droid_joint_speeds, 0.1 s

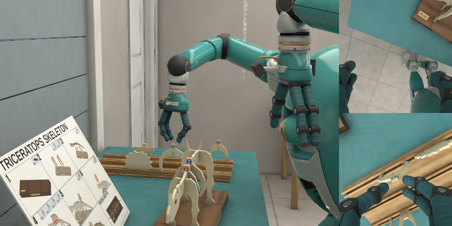R joints 101 101 -77 126 -85 78 -83, 416 -335 138, 6 -2 -100, 69 -73 6, 22, tips 0 -20 145, 12 19 147, -12 19 147. L joints 106 107 -45 134 -54 102 -30, 312 297 299, -1 -1 -100, 0 -100 1, 126, tips 0 75 145, 12 -74 147, -12 -74 147. Torso joints 392. Base. Camera 689 1082 485, -18 -97 -18, -98 18 0

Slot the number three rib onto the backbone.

[-0.05, -0.03, -0.02, 0.00, -0.06, -0.06, 0.02, 0.83, 0.000, 0.000, 0.000, 0.000, 0.000, 0.000, 0.000, 0.000, 0.000, 0.00, 0.00, 0.00, 0.00, 0.00, 0.00, 0.00, 0.00, 0.000, 0.000, 0.000, 0.000, 0.000, 0.000, 0.000, 0.000, 0.000, 0.000, 0.000, 0.000, 0.00]
